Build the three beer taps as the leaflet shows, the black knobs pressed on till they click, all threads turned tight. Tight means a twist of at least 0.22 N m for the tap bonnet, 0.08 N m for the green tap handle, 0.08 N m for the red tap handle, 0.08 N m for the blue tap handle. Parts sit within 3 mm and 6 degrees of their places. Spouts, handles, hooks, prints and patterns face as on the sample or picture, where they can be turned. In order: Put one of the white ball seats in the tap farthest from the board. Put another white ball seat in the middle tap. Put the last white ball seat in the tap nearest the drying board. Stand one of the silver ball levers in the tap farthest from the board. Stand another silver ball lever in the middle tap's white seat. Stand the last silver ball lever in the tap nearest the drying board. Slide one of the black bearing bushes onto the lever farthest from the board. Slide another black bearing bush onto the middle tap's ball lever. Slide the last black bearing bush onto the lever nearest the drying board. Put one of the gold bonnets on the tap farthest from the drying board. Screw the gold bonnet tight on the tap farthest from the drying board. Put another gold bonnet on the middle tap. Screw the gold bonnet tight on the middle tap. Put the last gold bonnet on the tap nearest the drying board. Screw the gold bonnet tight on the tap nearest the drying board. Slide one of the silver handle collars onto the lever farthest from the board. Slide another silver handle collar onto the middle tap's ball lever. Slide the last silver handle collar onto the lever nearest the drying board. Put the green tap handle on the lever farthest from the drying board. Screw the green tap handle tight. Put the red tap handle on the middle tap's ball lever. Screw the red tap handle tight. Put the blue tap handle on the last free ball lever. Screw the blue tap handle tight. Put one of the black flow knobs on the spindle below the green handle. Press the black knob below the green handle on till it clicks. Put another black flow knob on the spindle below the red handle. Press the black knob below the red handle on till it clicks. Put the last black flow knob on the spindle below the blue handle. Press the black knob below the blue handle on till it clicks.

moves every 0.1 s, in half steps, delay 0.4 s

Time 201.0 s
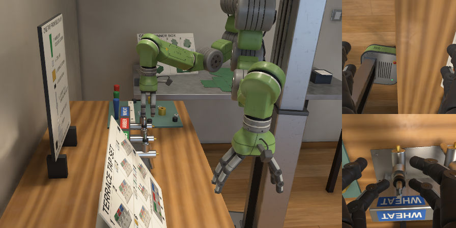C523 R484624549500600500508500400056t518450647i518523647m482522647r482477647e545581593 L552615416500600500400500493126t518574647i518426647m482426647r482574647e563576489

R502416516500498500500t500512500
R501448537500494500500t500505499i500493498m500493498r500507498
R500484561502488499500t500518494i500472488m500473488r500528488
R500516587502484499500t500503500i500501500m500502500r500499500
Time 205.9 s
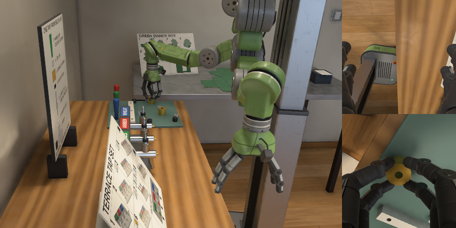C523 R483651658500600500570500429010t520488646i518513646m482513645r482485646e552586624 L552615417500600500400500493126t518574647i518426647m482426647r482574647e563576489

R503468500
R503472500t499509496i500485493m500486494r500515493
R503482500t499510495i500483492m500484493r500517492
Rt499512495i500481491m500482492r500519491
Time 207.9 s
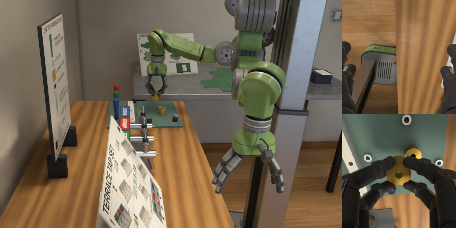C523 R491630615500600500599500515008t520489645i518513646m482513645r482486646e567579614 L552615416500600500400500493126t518574647i518426647m482426647r482574647e563576489

R508472374499420498500t499510495m500480490
R503472375499420498500
R502472376497422500500
R498472374496422498500
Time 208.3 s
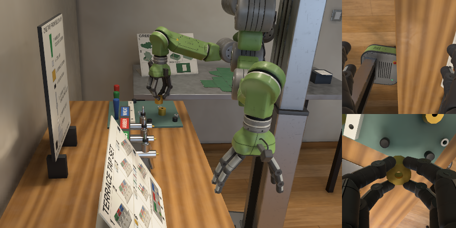C523 R495624588500600501572499569008t520489645i518513646m482513645r482486646e567575612 L552615416500600500400500493126t518574647i518426647m482426647r482574647e563576489

R495470374497422500500
R492470374497422500500
R490470375497422500500
R486470376497422500500
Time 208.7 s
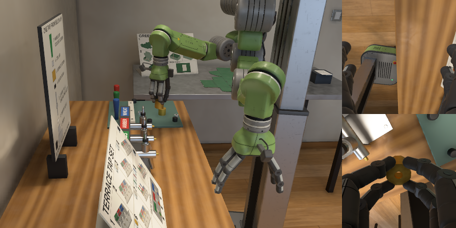C523 R495618560501600501520499598008t520489645i518513646m482513645r482485646e557571603 L552615416500600500400500493126t518574647i518426647m482426647r482574647e563576489

R486472376496422501500
R486474376496422501500
R486476379496424501500
R488480392496434501500
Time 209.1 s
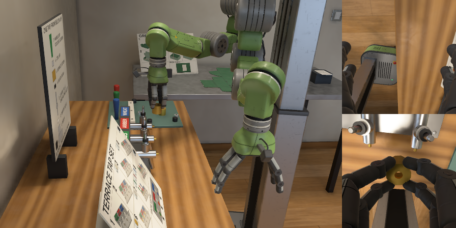C523 R492612529501600502455499589008t520489645i518513646m482513645r482485646e545563586 L552615416500600500400500493126t518574647i518426647m482426647r482574647e563576489

R490486413497446502500
R495496445497464502500
R499502473496480501500
R501502492497492500500
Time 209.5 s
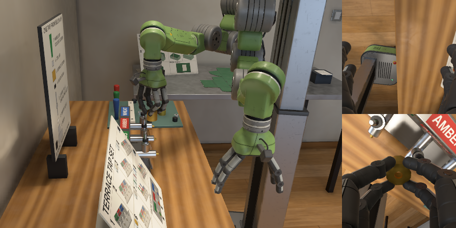C523 R489608507501600502419500559008t520489645i518513646m482513645r482485646e536553567 L552615416500600500400500493126t518574647i518426647m482426647r482574647e563576489

R500498500
R501498502498500501500
hold
R500498500
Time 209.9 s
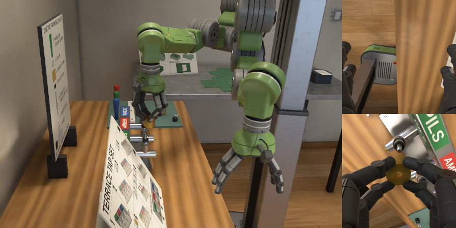C523 R488609498501600501410500543008t520489645i518513646m482513645r482485646e534549560 L552615416500600500400500493126t518574647i518426647m482426647r482574647e563576489

R497500492
R493504485e488500481
R491510482
R490518485
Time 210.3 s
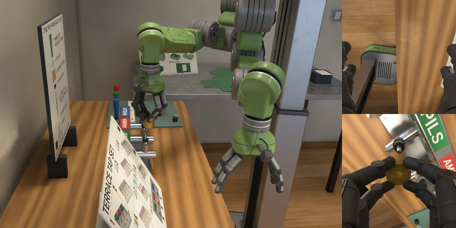C523 R488609498500600500410500543008t520489645i518513646m482513645r482485646e534550560 L552615416500600500400500493126t518574647i518426647m482426647r482574647e563576489

R495526491
R502534499
R502530503t498510496i501480490m501480490r501520491
R504522505
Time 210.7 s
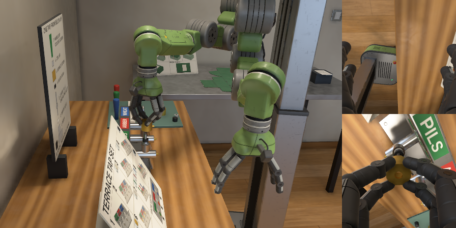C523 R485612494500600501410500543008t520489645i518513646m482513645r482485646e531550557 L552615416500600500400500493126t518574647i518426647m482426647r482574647e563576489

R502518503
R502516503
R502514503
R504514505
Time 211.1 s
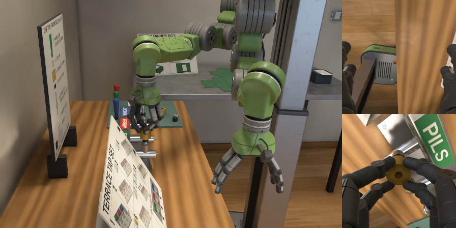C523 R486619494500600500410500543009t519488645i518513646m482513645r482485646e531553556 L552615416500600500400500493126t518574647i518426647m482426647r482574647e563576489

R502508503
R502502503
hold
R502500503
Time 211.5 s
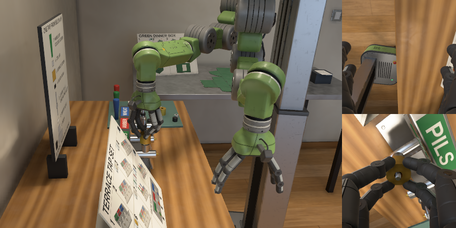C523 R486622494500600500410500543009t519488645i518513646m482513645r482485646e531555556 L552615416500600500400500493126t518574647i518426647m482426647r482574647e563576489

hold
R501502502
R501504502
R502504503
R502504503
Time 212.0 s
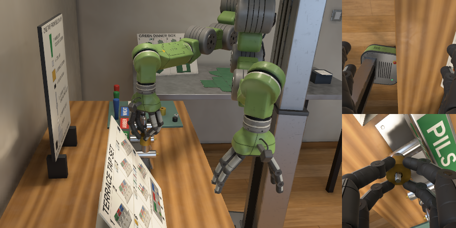C523 R486623494500600500410500543009t519488645i518513646m482513645r482485646e531556557 L552615416500600500400500493126t518574647i518426647m482426647r482574647e563576489

R502504503
hold
hold
R502504503500546500500
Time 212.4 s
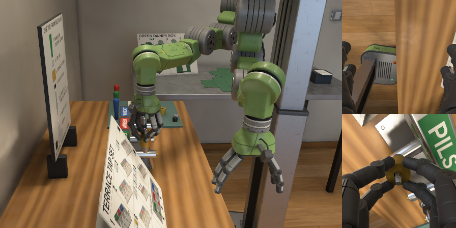C523 R486624494500600500410500543009t519487645i518513645m482512645r482485646e531556556 L552615416500600500400500493126t518574647i518426647m482426647r482574647e563576489

R502504503500592500500i501481491m501482491r501520490
R502504503500608500500
R501504502500610500500
R501504502500610500500
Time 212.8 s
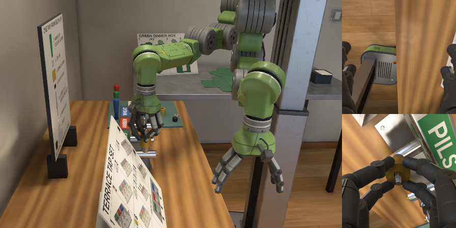C523 R486624494500600501416500555009t519487645i518512645m482512645r482485646e531557556 L552615416500600500400500493126t518574647i518426647m482426647r482574647e563576489

R501502502498610501500
R501502502498610501500
R501502502500610500500
R500502503500610500500
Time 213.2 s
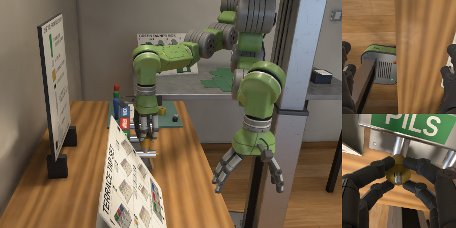C523 R486624494500600501493499600009t519488645i518513645m482513645r482485646e531560556 L552615417500600500400500493126t518574647i518426647m482426647r482574647e563576489

R498502501498610501500
R498502501498610501500
R500502503500610500500
R500502503501610502500
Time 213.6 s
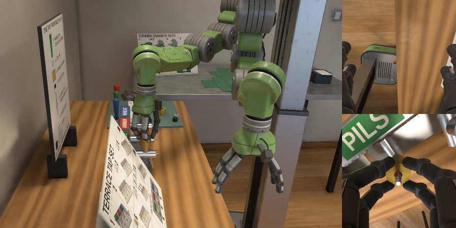C523 R486624494501600500568499573009t519488645i518513645m482513645r482485646e531564556 L552615416500600500400500493126t518574647i518426647m482426647r482574647e563576489

R500502503501612502500
R500502503500612500500
R500502503500610500500
R500502503501610502500
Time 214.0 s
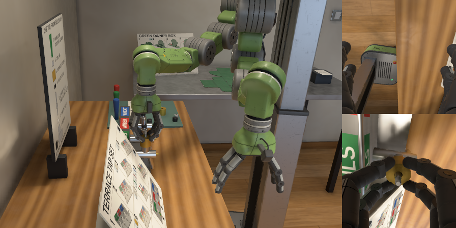C523 R486624494500600500600500510009t519488645i518513645m482513645r482485645e531566556 L552615416500600500400500493126t518574647i518426647m482426647r482574647e563576489

R500502503501610502500
R500502503500610500500
R500502503500610500500
R500502503500610500500
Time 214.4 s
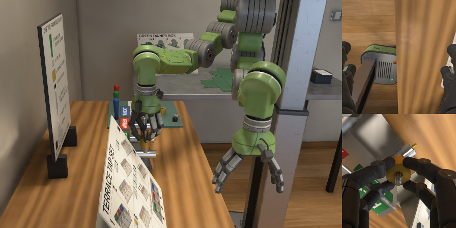C523 R486624494500600500574500433009t519488645i518513645m482513645r482485645e531568556 L552615416500600500400500493126t518574647i518426647m482426647r482574647e563576489

R500500503500610500500
R501500504500610500500
R501500504500610500500
R502500503502610499500
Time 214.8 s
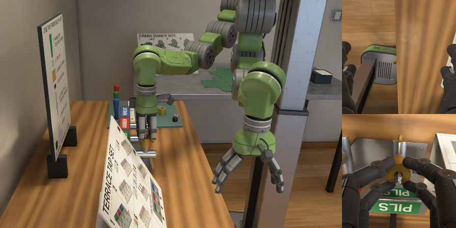C523 R486624494500600499490499400009t519488645i518513645m482513645r482485645e531570556 L552615416500600500400500493126t518574647i518426647m482426647r482574647e563576489

R502500503502602499500
R502500503500564500500
hold
hold
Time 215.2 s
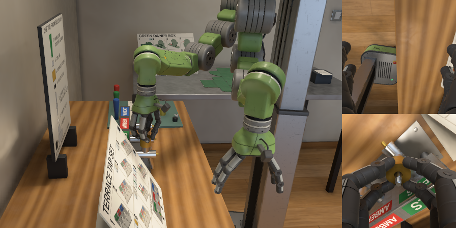C523 R486624494500600500420500440009t519488645i518513645m482513645r482485646e531570556 L552615416500600500400500493126t518574647i518426647m482426647r482574647e563576489

R502500503500500500500
hold
Rt499509496i500485493m500486494r500515493
Rt500503499i500495498m500495498r500505498
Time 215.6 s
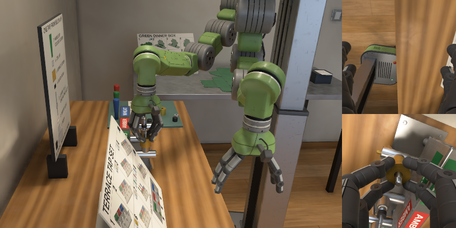C523 R486625494499600500410500455009t519488645i518513645m482513645r482485646e531571556 L552615416500600500400500493126t518574647i518426647m482426647r482574647e563576489

R502500503500498500500t500499500i500501500m500501500r500499500
Rt500499500i500501500r500499500
Rt499498500i500502500m500502500r500498500
R502498503500498500500t499497500i500502500m500503500r500498500
R502498503500490500500t499494500i500505500m500506500r500495500
R501498502500454500500t499493500i500507500m500508501r500494500
R501498502500414500500t499493501i500507501m500509502r500494501
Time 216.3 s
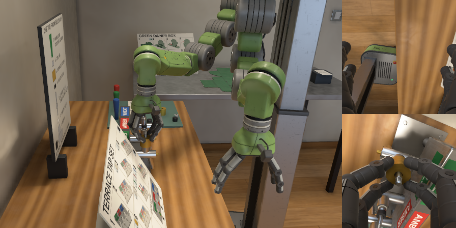C523 R486624494499600500411500455013t520486645i518515646m482514645r482483646e531571556 L552615416500600500400500493126t518574647i518426647m482426647r482574647e563576489

R502498503500396500500i500504501m500503502r500498501
R502498503500392500500t500499501i500501501
R504498502500392500500
R504498502500392500500r500501500
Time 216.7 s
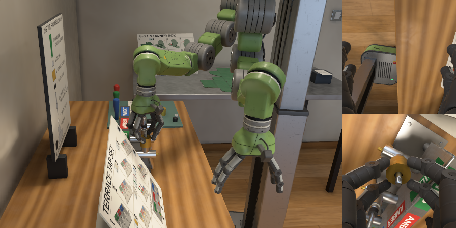C523 R486624494500600500432500427026t518479646i518521646m482522645r482478646e531570556 L552615416500600500400500493126t518574647i518426647m482426647r482574647e563576489

R502498503500392500500
R501496502500392500500
R502500503500392500500
R502500503500394500500
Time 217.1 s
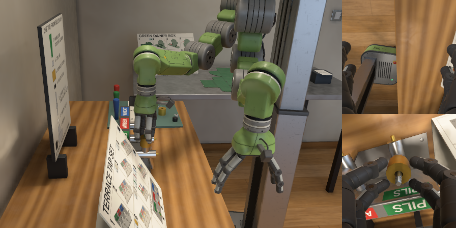C523 R486625494500600500507500400028t518478647i518522647m482522647r482477647e531570556 L552615416500600500400500493126t518574647i518426647m482426647r482574647e563576489

R502498503500394500500
R503496500500392500500
R501498502500392500500
R502498503500392500500
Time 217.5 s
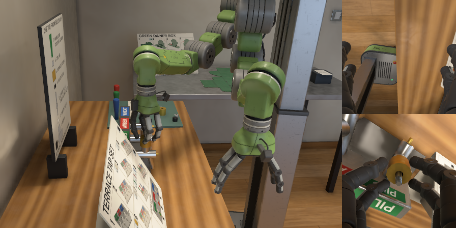C523 R486625494500600500578500437028t518478647i518522647m482522647r482478647e531568556 L552615416500600500400500493126t518574647i518426647m482426647r482574647e563576489

R502498503500392500500
R502498503498392501500
R504498502500392500500
R504498502500392500500
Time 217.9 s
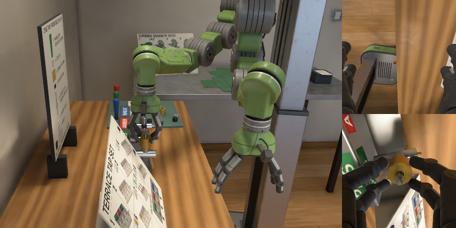C523 R486625494500600500599500514028t518478647i518522647m482522647r482478647e531566556 L552615416500600500400500493126t518574647i518426647m482426647r482574647e563576489

R501498502500392500500
R502500503500392500500
R502498503499392498500
R502498503499392498500
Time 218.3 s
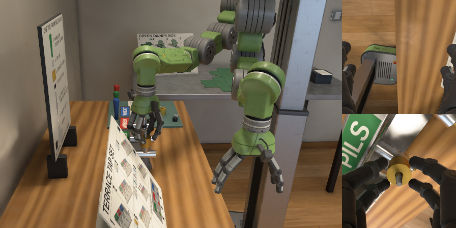C523 R486624494500600500557500582028t518478647i518522647m482522647r482478647e531564556 L552615416500600500400500493126t518574647i518426647m482426647r482574647e563576489

R502498503498394501500
R502498503498394501500
R502498503500392500500
R501498502500392500500
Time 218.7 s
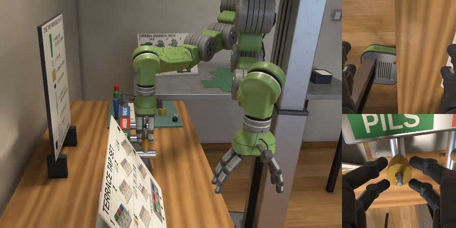C523 R486625494501600500478500598028t518478647i518522647m482522647r482478647e531561556 L552615416500600500400500493126t518574647i518426647m482426647r482574647e563576489

R503500500500392500500
R501500502500400500500
R502500503500438500500
hold
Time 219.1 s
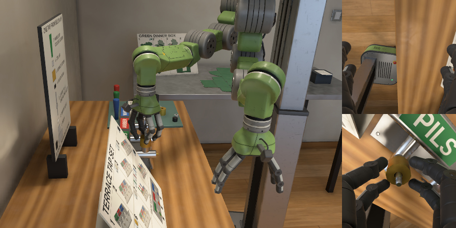C523 R486625494500600501409500542028t518478647i518522647m482522647r482478647e531558556 L552615416500600500400500493126t518574647i518426647m482426647r482574647e563576489

hold
R502498503500500500500
hold
hold
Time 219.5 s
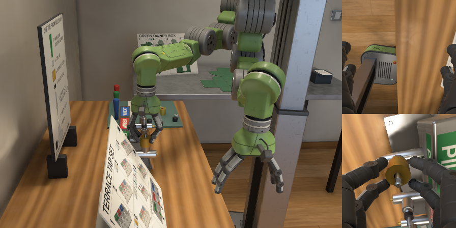C523 R486625494500600501400500505028t518478647i518522647m482522647r482478647e531556556 L552615416500600500400500493126t518574647i518426647m482426647r482574647e563576489

Rt500503500i500497500m500497500r500503500
Rt500505500i500495500m500495500r500505500
R504498502498502501500t500505500i500495500m500495500r500505500
R504498502498510501500t500505500i500495500m500495500r500505500
R502498503500546500500t500505500i500495500m500495500r500500499
R501498502500586500500t500501499i500498499m500498499r500502499
R501498502500604500500t500506497i500490496m500490496r500510496
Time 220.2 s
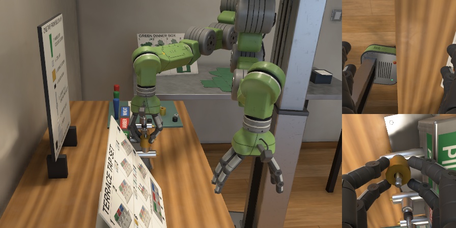C523 R486625494500600500400500507019t518482647i518518647m482518647r482482647e531557556 L552615416500600500400500493126t518574647i518426647m482426647r482574647e563576489

R502498503500608500500t500512494i500483492m500482491r500519492
R502498503498608501500t500516493i500479490m500476489r500523490
R502496503498608501500t500514494i500481491
R504496502500608500500i500481491m500478490
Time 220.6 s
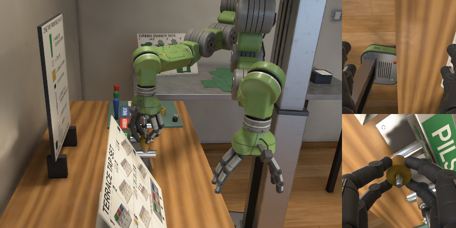C523 R486625494500600501424500565014t519484646i518514646m482516646r482484646e531559556 L552615416500600500400500493126t518574647i518426647m482426647r482574647e563576489

R503496500500608500500
R503496500500608500500
R503496500501608502500
R503496500501608502500
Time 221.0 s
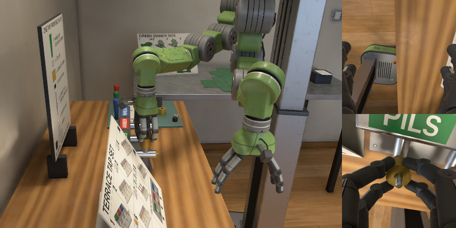C523 R486625494501600500496500600008t520488645i518512645m482515646r482485645e531563557 L552615416500600500400500493126t518574647i518426647m482426647r482574647e563576489

R503496500500608500500
R501496502498608501500
R501496502500608500500
R500496500500608500500
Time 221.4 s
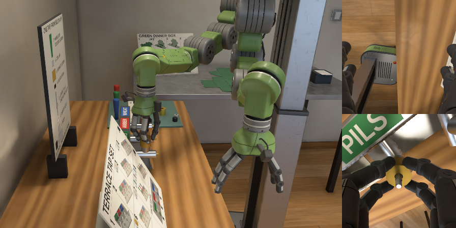C523 R486626494501600500570499571008t520488645i518513645m482515646r482485645e531565556 L552615416500600500400500493126t518574647i518426647m482426647r482574647e563576489

R500496500501608502500
R500496500501608502500
R500496500500608500500
R500496500500608500500
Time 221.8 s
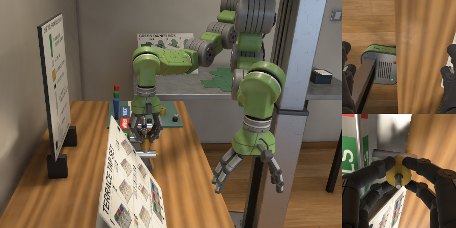C523 R486626494501600500600499497008t520488645i518513645m482515646r482485645e531568557 L552615416500600500400500493126t518574647i518426647m482426647r482574647e563576489

R500496500500608500500
R501496502501608502500
R500496503501608502500
R500496503498608501500
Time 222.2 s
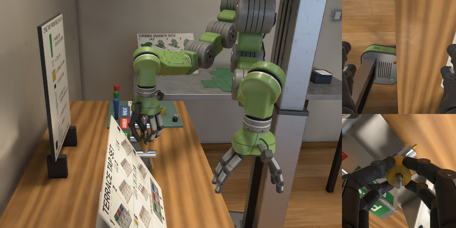C523 R486626494501600500573500432008t520488645i518513645m482515646r482485645e531569556 L552615416500600500400500493126t518574647i518426647m482426647r482574647e563576489

R500496503498608501500
R500496503500608500500
R500496503500608500500
R500496503500608500500
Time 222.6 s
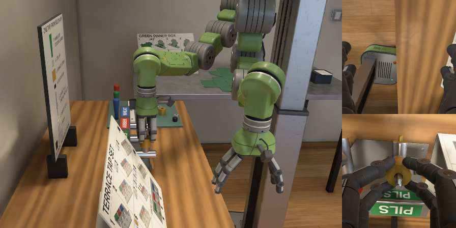C523 R486626494500600500489500401008t520488645i518512645m482515646r482485645e531571556 L552615416500600500400500493126t518574647i518426647m482426647r482574647e563576489

R501496504500600500500
R502496503498562501500
R502496503498522501500
R502496503500504500500
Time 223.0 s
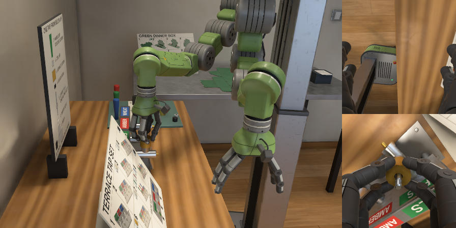C523 R486626494500600500421500439008t520488645i518512645m482515646r482485645e531571556 L552615416500600500400500493126t518574647i518426647m482426647r482574647e563576489

hold
hold
Rt499508497i501486494m501484494r501516494
Rt500503499i500495498m500494498r500506498
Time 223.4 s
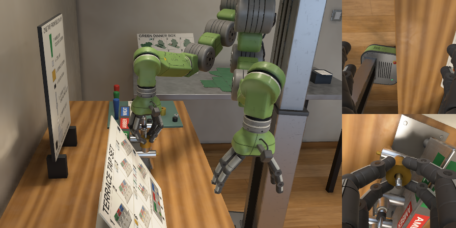C523 R486626494500600500411500455008t520488645i518512645m482515646r482485645e531571556 L552615416500600500400500493126t518574647i518426647m482426647r482574647e563576489

R502494503500498500500t500499500i500501500m500501500r500499500
R502494503t500499500i500501500m500501500
R502492503t500498500i500501500m500501500r500499500
R502492503498492501500t500498500i500502500m500502500r500498500
R502496503498452501500t499496499i500503499m500503499r500497499
R502500503500412500500r500497499
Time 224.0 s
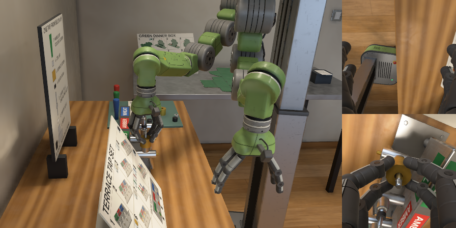C523 R486625494500600501411500454012t520486645i518514646m482517646r482483646e531571556 L552615416500600500400500493126t518574647i518426647m482426647r482574647e563576489

R502500503502396499500i500502500m500502500r500498500
R502498503500392500500r500501500
R502498503500392500500r500501500
R502498503500392500500t500499501i500502500m500501500r500500501
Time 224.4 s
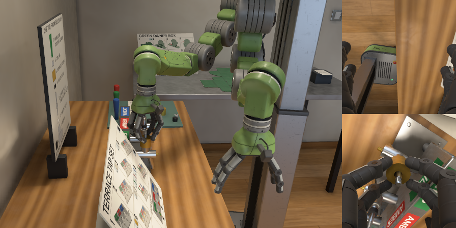C523 R486625494500600500432500427018t520483645i518517645m482519646r482480645e531571556 L552615416500600500400500493126t518574647i518426647m482426647r482574647e563576489

R502498503500392500500t500498502i500502501
R502498503500392500500m500501500
R501498502500392500500t499498501i500502501r500499500
R501498502500392500500
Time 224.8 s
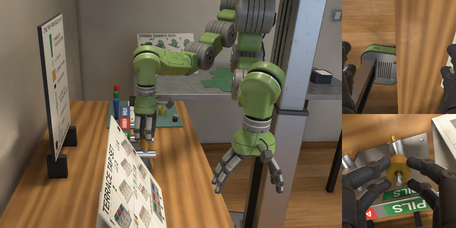C523 R486625494500600500507500400021t519482645i518519646m482520646r482480646e531570556 L552615416500600500400500493126t518574647i518426647m482426647r482574647e563576489

R504496502500392500500m500501500
R505498503500392500500t500499500i500501500m500501501
R502498503500392500500
R501498502500392500500
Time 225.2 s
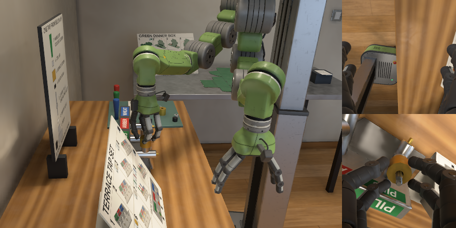C523 R485625494500600500578500437025t519479646i518521647m482521646r482479646e531568556 L552615416500600500400500493126t518574647i518426647m482426647r482574647e563576489

R501498502500392500500
R502498503498392501500
R502498503498392501500
R504498502500392500500
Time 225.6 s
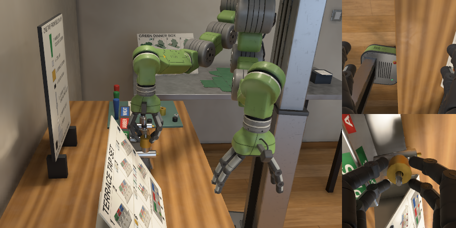C523 R486625494500600500597499525027t519478646i518522647m482522647r482479646e531567556 L552615416500600500400500493126t518574647i518426647m482426647r482574647e563576489

R504496502500392500500
R502498503500392500500
R502498503500392500500
R502498503500392500500
